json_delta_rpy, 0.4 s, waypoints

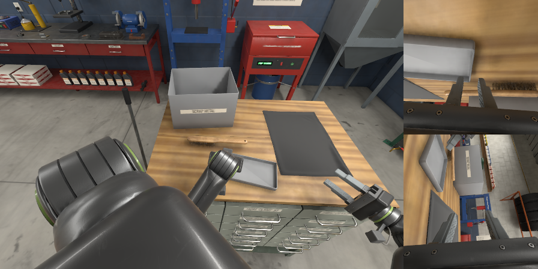R 609 -10 1116, 12 99 0, 0 0 100, 52. L 453 295 1048, 55 34 -76, -53 85 0, 26. Camera 109 60 1619, 46 51 -73, 74 -67 0

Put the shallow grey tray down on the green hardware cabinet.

{"right": {"position": {"x": 0.4, "y": 0.5, "z": -0.3}, "rotation": {"roll": -0.1, "pitch": -0.1, "yaw": 0.0}}, "left": {"position": {"x": 0.9, "y": 0.2, "z": 72.3}, "rotation": {"roll": 0.3, "pitch": 0.2, "yaw": -0.1}}}
